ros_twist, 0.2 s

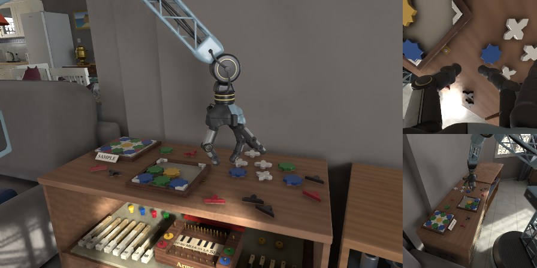R 526 -518 80, 0 0 -100, 43 -90 -1, 34, tips 0 -30 176, 30 124 157, 0 28 178, -30 123 159. Base. Camera -278 -477 422, 95 4 -31, 3 -100 -4

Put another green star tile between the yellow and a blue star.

twist: {linear: {x: 0.085, y: -0.252, z: -0.001}, angular: {x: 0.01, y: -0.02, z: -0.64}}
gripper: {position: 0.034}
thumb: {thumb_x: 0.000, thumb_y: 0.000, thumb_z: 0.000}
index: {index_x: 0.000, index_y: 0.000, index_z: 0.000}
middle: {middle_x: 0.000, middle_y: 0.000, middle_z: 0.000}
ring: {ring_x: 0.000, ring_y: 0.000, ring_z: 0.000}
cmd_vel: {linear: {x: 0.000, y: 0.000}, angular: {z: 0.00}}
